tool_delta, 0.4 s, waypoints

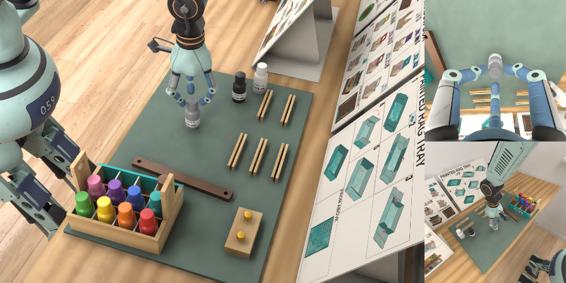R -34 718 845, 1 100 0, 80 -1 61, 36, tips 0 -26 146, 22 13 146, -23 13 147. Base. Camera 821, 1 72 70, 100 -2 0

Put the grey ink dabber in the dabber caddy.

R501500514500500500489t500506500i495497500m505497500 B500500500
